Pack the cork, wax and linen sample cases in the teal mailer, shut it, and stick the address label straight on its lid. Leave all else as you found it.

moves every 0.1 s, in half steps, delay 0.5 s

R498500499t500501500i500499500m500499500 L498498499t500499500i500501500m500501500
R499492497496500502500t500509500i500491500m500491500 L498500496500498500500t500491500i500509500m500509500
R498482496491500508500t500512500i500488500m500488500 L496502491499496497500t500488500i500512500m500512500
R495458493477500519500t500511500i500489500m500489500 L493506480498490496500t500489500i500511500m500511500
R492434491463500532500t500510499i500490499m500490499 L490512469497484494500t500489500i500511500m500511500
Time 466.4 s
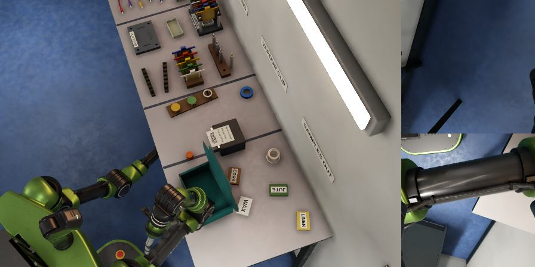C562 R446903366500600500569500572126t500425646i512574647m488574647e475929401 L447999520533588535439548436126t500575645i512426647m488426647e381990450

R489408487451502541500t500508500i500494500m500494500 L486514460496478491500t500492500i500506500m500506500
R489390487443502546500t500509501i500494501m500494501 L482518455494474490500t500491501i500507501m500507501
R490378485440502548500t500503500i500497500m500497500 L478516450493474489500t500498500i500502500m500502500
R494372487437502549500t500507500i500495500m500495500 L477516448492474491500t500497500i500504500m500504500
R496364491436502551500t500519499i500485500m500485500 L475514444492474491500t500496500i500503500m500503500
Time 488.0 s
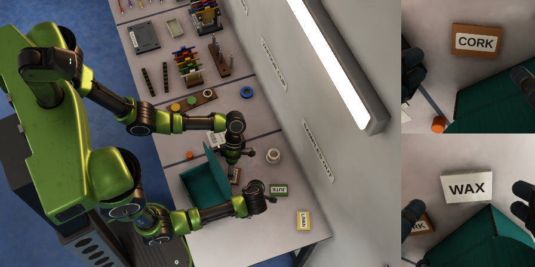C562 R524941410488599504470500404089t500446645i512552646m488552646e442878367 L510940446500600500483500402089t500553645i512448646m488448646e428865462

hold
hold
R499498502 L495498501
hold
hold
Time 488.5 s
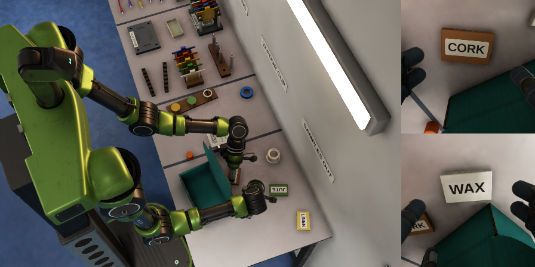C562 R524941410488599504470500404089t500446645i512552646m488552646e442878367 L510941444500600500483500402089t500553645i512448646m488448646e429865461

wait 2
R495508501 L497506501
R491520504497498501500 L500518500
R484538507 L500538500501500498500
R479552509496498500500 L502552501503500499500
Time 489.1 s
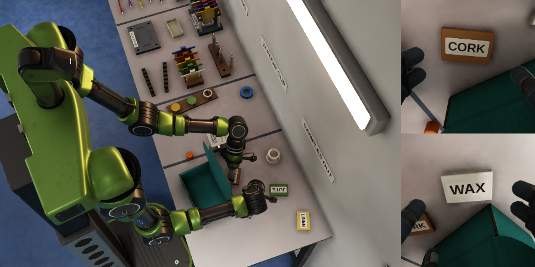C562 R524941410488599504470500404089t500446645i512552646m488552646e443878367 L510941444500600500483500402089t500553645i512448646m488448646e429865461

R479556509497500501500 L499558502
R480552507 L499552502
R486538504 L497540501
R489524503 L498524499
L497512501
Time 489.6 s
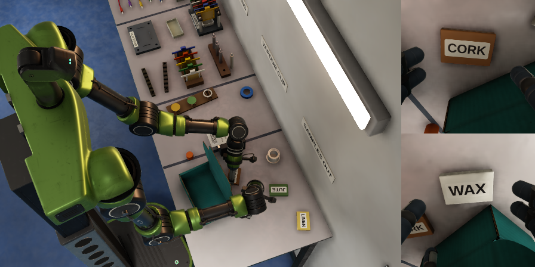C562 R523945410488599503471499404089t500446645i512552646m488552646e442878367 L510945444500600500483500402089t500553645i512448646m488448646e431864461

R495504501
hold
hold
hold
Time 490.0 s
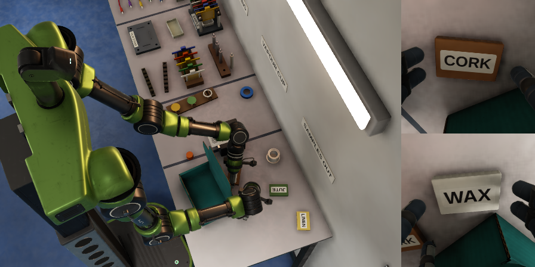C562 R520953411487599502471498404089t500446645i512552646m488552646e442878367 L510953444500600501483501402089t500553645i512448646m488448646e435861461

R498500499 L498500499
R498504499 L498504499
R497510501 L498508499
R497512501 L497512501
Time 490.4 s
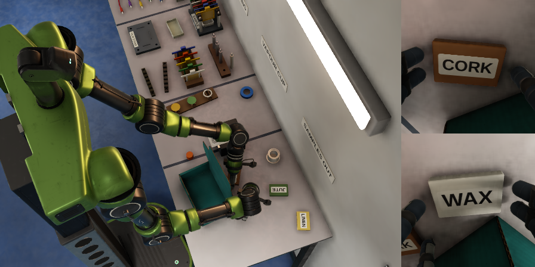C562 R520954412487599502471498404089t500446645i512552646m488552646e442878367 L510955444500600501483501402089t500553645i512448646m488448646e436860461

R497512501 L496512500
R497512501 L496512500
R497512501 L497510501
R497498501 L497496501
Lt500500501
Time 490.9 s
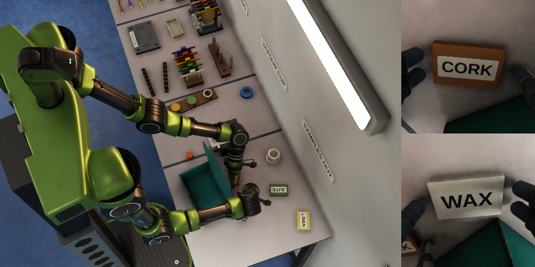C562 R520956411487599502471498404089t500446645i512552646m488552646e442878367 L511956444500600501483501402089t500553645i512448646m488448646e437859461

Ri500500501
hold
L496498500
hold
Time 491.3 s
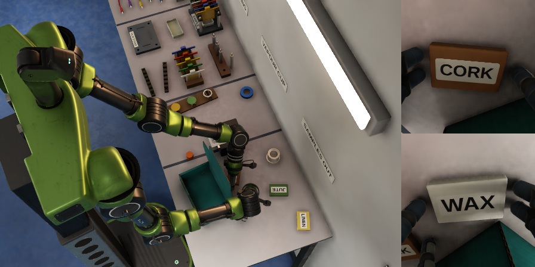C562 R520957412488599502471498404089t500447645i512553646m488552646e443877367 L510957444500600501483501402089t500553645i512448646m488448646e439858461

hold
R498500499 L497500501
Rt500505500i500496500m500494500 Lt500496499i500506500m500506500
hold
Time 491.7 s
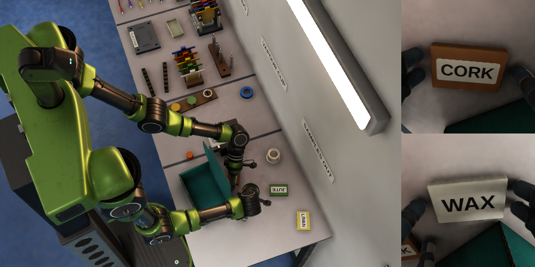C562 R520957412488599502471498404089t500446645i512553647m488552646e443878367 L511957444500600501483501402089t500554646i512448646m488448646e438859461

Rt500505500 Lt500496500i500506500m500506500
Rt500505500i500495500m500495500 Lt500494500i500506500m500506500
Rt500506500m500495500 Lt500494500i500506500m500506500
Ri500495500m500495500 Lt500494500i500505500m500505500
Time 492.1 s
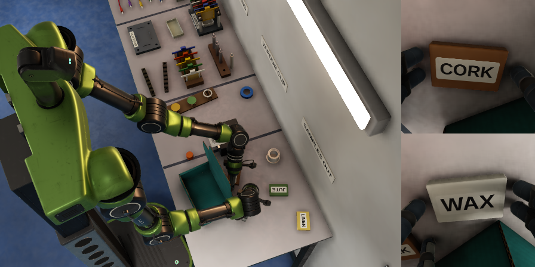C562 R520957412487599502471498404088t500447645i512553647m488551646e443878367 L510957444500600501482501402088t500553646i512448646m488448646e438859461

Rt500505500i500495500m500495500 Lt500494500i500505500m500505500
Rt500501500i500495500m500499500 Lt500498500i500501500m500501500
Ri500495500 Lt500494500i500504500m500504500
Ri500495500 Lt500489500i500507500m500507500
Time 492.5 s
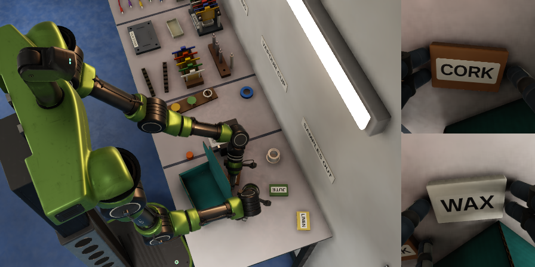C562 R520957411488599502471498404077t500453645i512549647m488545646e443878367 L511957444500600501483501402075t500548645i512456646m488456646e438859461

Ri500495500 Lt500487500i500509500m500509500
Ri500495500
Rt500503500i500499500m500498500 Lt500487499i500510499m500510499
Rt500507500i500496500m500495500 Lt500488499
Rt500512500i500492500m500492500
Rt500513499i500491499m500491499
Ri500490499m500490499
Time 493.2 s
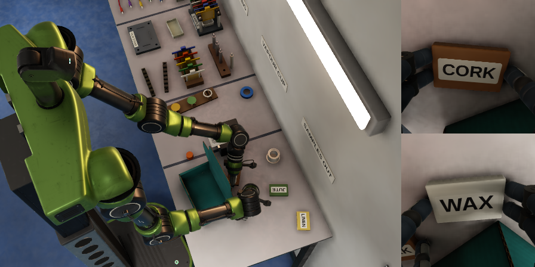C562 R520956412488599502471498404071t500456645i512543646m488543646e443878367 L511957444500600501483501402070t500545645i512458646m488458646e438859461

Rt500512499
hold
Ri500490500
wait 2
R498494499 L497492501
R501486498 L497482501501502498500
R505470499 L502460497500506496500
R511454497 L508440493499514490500
R516438488 L518422489497528482500
R521428475 L527412486494542474500
R528424456 L533406482494552466500
R532428445 L535404479496558463500
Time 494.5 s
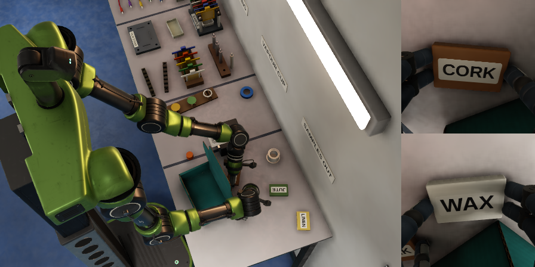C562 R520956411487599502471498404070t500456645i512543647m488543646e442878367 L511955444500600501482501402070t500545645i512458646m488458646e435861461

R529444445 L532404477499560462500
R523462456 L528406475501560462500
R511480474 L524408475504558461500
L520408473505558459500
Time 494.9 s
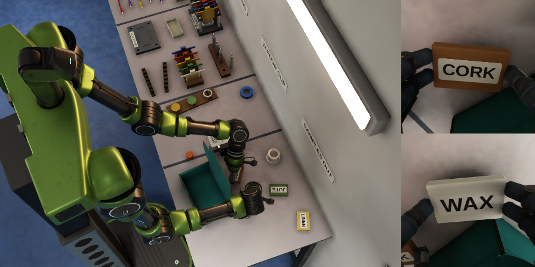C562 R523946409488599502471498404070t500456645i512543647m488543646e443878367 L514943442511599498467502406070t500545645i512458646m488458646e430864461

R499496497 L516410472510558459500
L513412470512556459500
L507414467514556460500
L505416468517554459500
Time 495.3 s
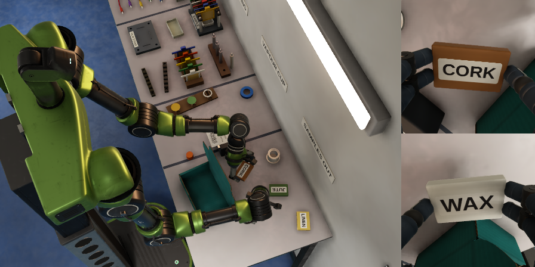C562 R528937400488599502471498404070t500456645i512543647m488543646e445877366 L520928438530595491438512422070t500545645i512458646m488458646e428866460

L499418465520554458500
L492420465522552457500
L486424464526552459500
L481426461528552460500
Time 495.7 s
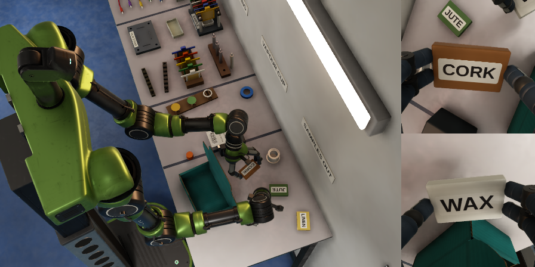C562 R529937400487599502471498404070t500456645i512543647m488543646e445877366 L524913434547586483422532446070t500545645i512458646m488458646e425867458

L476432461529550461500
L470436460532550461500
L463440460534548462500
L454446460537548464500
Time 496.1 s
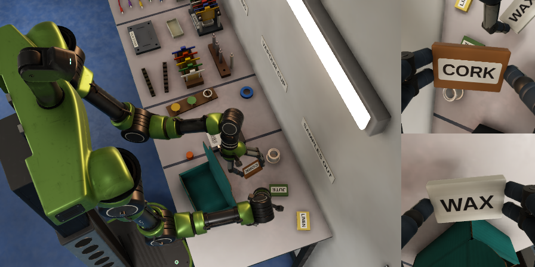C562 R529937400487599502471498404070t500456645i512543647m488543646e445877366 L525900428560576475420555476070t500545645i512458646m488458646e421869456

L447454460540548467500
L440464460541548468500
L434476462543548474500
L428488465545548478500
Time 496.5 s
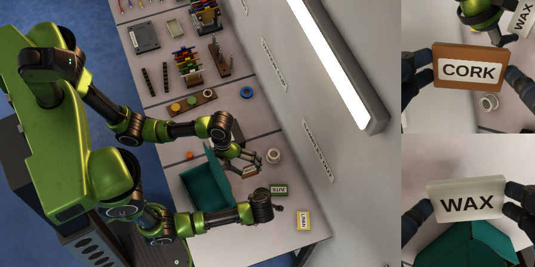C562 R529937400487599502471498404070t500456645i512543647m488543646e445877366 L521888421568567469432573509070t500545645i512458646m488458646e416871453

L422504471548548484500
L419520476551548492500
L419538483551548500500
L422554492551548508500
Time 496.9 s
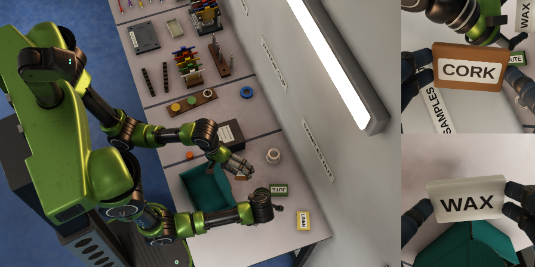C562 R529937400487599502471498404070t500456645i512543647m488543646e445877366 L513881414570561464454578542070t500545645i512458646m488458646e408874451

L426570501551546516500
L431584511549544524500
L440600521547542530500
L449610528546538536500
